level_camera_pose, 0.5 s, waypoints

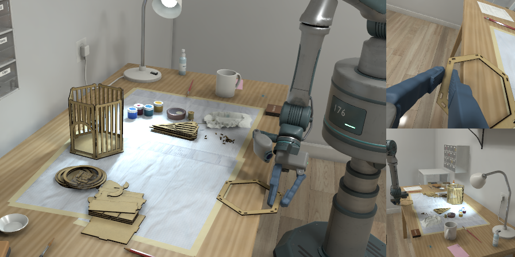R 251 681 1019, -24 70 -67, -94 -1 33, 14. Camera 682, 3 43 90, 100 -6 0
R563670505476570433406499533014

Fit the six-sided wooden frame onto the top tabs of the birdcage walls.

R562665505475570433406499533009
